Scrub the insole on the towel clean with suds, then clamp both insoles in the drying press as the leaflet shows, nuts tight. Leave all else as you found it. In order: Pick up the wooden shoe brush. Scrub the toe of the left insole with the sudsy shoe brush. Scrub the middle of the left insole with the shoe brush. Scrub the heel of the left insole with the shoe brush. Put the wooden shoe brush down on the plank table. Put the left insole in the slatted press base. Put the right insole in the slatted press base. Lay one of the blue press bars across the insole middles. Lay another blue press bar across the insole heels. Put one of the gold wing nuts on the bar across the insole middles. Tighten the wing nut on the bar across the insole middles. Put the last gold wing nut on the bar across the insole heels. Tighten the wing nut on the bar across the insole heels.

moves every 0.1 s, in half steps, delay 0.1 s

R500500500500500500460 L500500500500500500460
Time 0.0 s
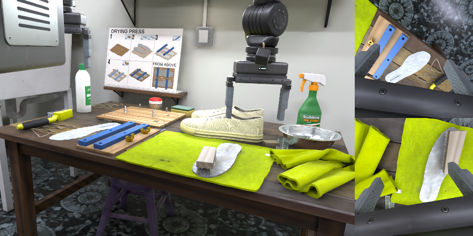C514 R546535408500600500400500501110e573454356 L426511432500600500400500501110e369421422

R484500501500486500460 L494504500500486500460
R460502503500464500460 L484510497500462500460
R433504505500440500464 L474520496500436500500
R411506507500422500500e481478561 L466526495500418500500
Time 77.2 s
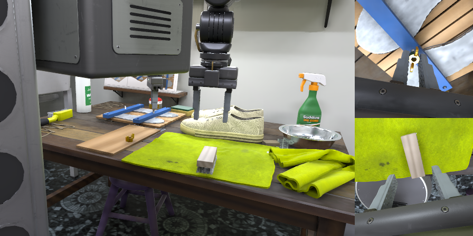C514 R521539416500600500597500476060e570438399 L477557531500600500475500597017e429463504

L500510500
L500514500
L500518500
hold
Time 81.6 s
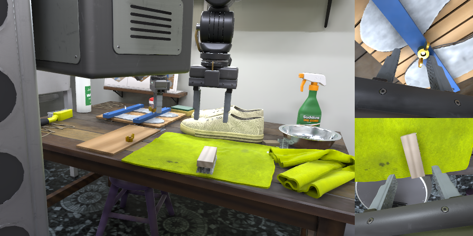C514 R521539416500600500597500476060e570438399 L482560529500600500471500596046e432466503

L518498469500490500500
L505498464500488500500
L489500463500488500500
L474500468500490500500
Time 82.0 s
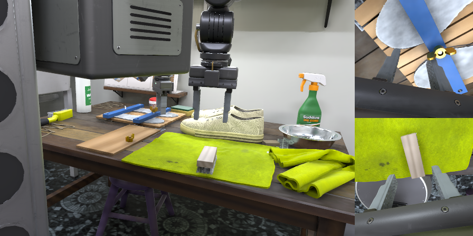C514 R521539416500600500597500476060e570438399 L485560524500600500465500594046e434465503

L463500479500490500500
L459500491498488500500
L460500505498488500500
L466500519498488500500
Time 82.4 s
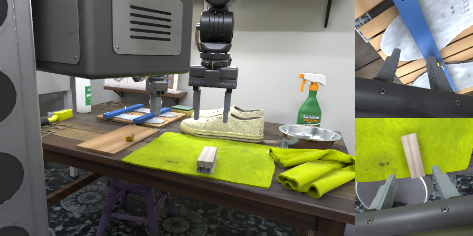C514 R521539416500600500597500476060e570438399 L478560520500600500457500590046e426466505

L482500531500490500500
L495500538500488502500
L511500541502488502500
L525498538502488500500
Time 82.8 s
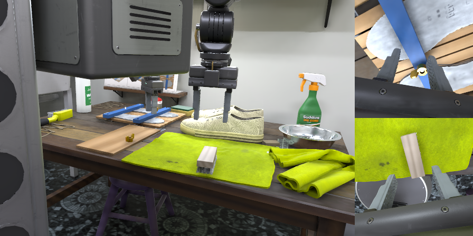C514 R521539416500600500597500476060e570438399 L475560524500600500451500587045e423466505

L536498529502490500500
L545498517500490500500
L546500504500490500500
L539500489500490500500
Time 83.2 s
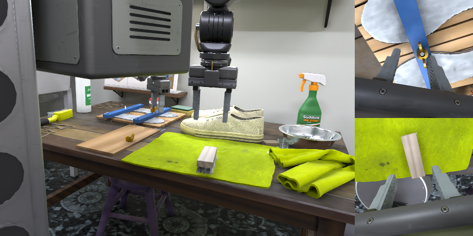C514 R521539416500600500597500476060e570438399 L482560530499600500444500583046e432467503

L526500476502490500500
L517500465502490498500e496496502
L501500460500488498500
L485498463500488500500
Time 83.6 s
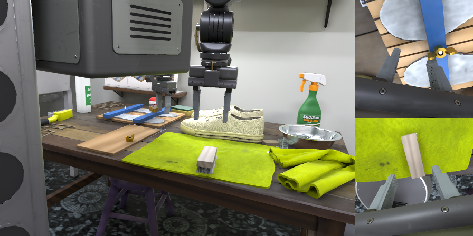C514 R521539416500600500597500476060e570438399 L487560526500600501438499579046e436468502

L470500470498488500500
L463500479498490500500
L460500495498490500500
L463500509500488500500
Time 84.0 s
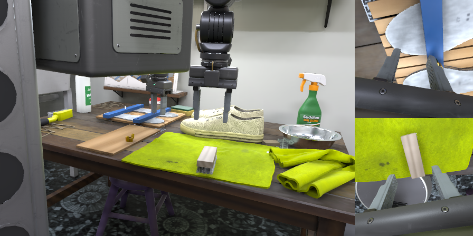C514 R521539416500600500597500476060e570438399 L481560520500600500432500574046e429468504

L472500524500488500500
L483500533500488502500
L497500542500488502500
L513498543500490500500
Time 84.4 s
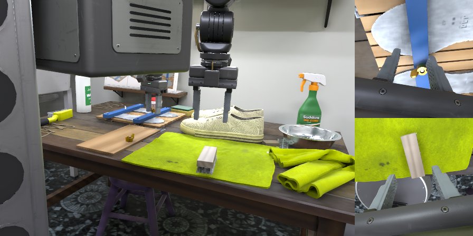C514 R521539416500600500597500476060e570438399 L477560524500600500428500569045e425468505

L527498538502490500500
L538498531502490500500
L543500515502490500500
L540500501500490500500
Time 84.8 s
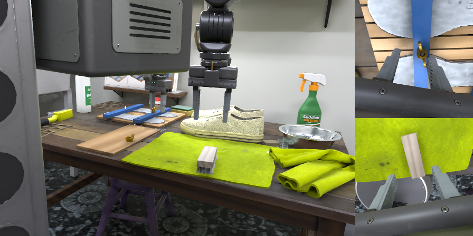C514 R521539416500600500597500476060e570438399 L481560532500600500423500563046e433469503

L533500484500488500500
L526500472500488500500
L513500463500490498500e488492505
L499498458500490498500e475482510
